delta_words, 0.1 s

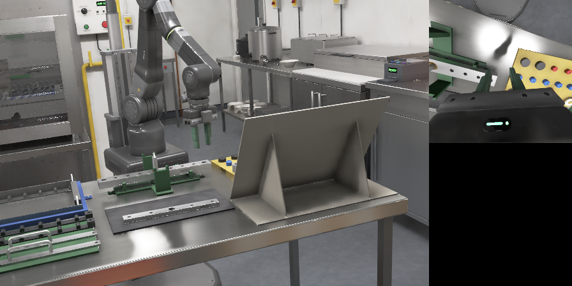R -73 427 1602, 0 100 -1, 75 0 66, 40. Base. Camera 524, -2 26 97, 100 8 0

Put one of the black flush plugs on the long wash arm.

R right 12 down 1 away 9 tipaway 1 cw 9 B500500500
